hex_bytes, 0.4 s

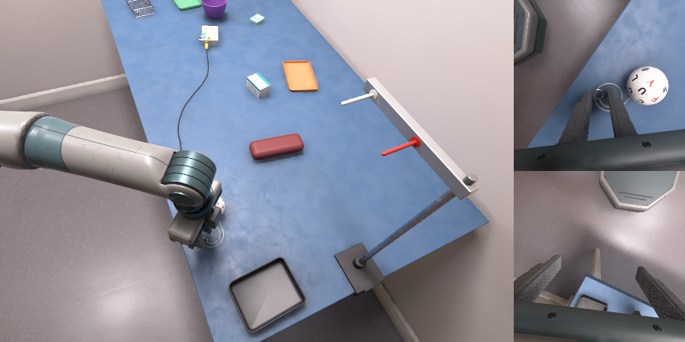R -129 469 -69, 0 100 0, -69 0 72, 128. L -75 657 237, 0 100 0, 35 0 94, 27. Camera 689, 6 84 54, 100 -7 0

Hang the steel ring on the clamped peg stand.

8018057FF80080080000080880287F800800800C95
